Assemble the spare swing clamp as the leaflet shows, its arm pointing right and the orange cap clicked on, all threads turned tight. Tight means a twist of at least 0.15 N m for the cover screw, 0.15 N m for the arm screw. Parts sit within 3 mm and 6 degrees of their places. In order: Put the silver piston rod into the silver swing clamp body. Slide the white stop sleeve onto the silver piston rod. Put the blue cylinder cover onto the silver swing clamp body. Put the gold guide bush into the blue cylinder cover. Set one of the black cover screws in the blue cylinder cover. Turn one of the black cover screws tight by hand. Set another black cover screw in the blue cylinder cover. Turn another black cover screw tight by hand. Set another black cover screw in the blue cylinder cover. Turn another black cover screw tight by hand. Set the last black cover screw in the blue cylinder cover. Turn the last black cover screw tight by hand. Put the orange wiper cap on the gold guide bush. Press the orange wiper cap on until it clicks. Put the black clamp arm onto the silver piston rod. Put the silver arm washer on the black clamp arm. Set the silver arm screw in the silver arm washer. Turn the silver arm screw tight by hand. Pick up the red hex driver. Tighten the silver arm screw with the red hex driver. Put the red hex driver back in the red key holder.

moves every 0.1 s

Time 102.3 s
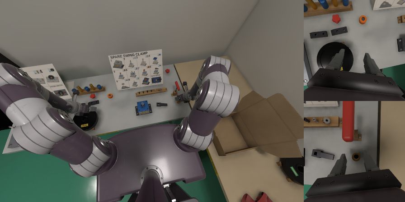C563 R560703363485590540593499535051e564583327 L397681332506593537598500483060e408561296

hold
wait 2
R499500499
hold
hold
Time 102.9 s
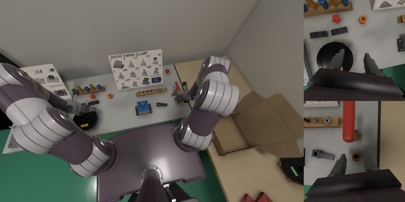C563 R560703363485590540594499535051e563583327 L397681332506593537598500483060e408561296

hold
R501506499
R502513500
R502518500
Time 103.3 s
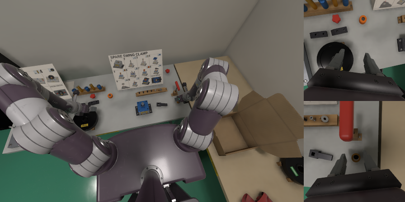C563 R560707364485590540593499536051e564586327 L397681332506593537598500483060e408561296

R502518500
R501513499
R501507499
hold
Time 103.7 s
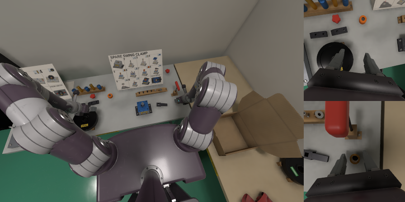C563 R561712364485590540593499535051e564591328 L397681332506593537598500483060e408561296

hold
R500499499
R500500499500500500460
R500500499500500500460
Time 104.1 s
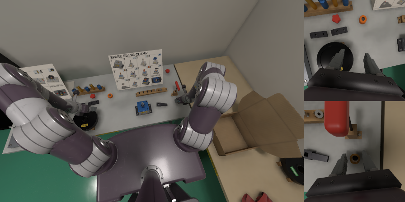C563 R561712364485590540594499535032e565592328 L397681332506593537598500483060e408561296

R500499499500500500460
R500499499500500500490
R500498499500500500490
R500493499501500500490
R500487500
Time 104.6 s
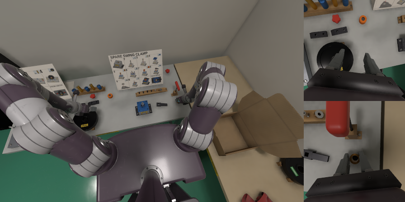C563 R560711363486590541594499535031e564591328 L397681332506593537598500483060e408561296

R500484499
R500484499
R501490499
hold
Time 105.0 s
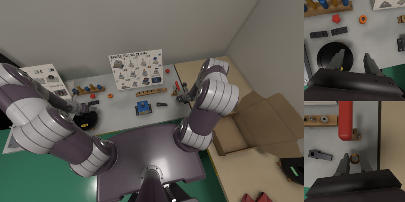C563 R561705364486590541594499535031e564586327 L398681332506593537598500483060e408561296

hold
hold
R500493499
R500484499
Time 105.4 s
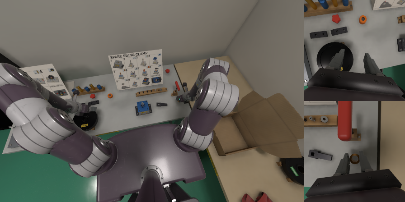C563 R561705363485590541594499535031e564585326 L397681332506593537598500483060e408561296

R499472498500499500500
R497461498
R491454497499497500500
R484453496498495500500
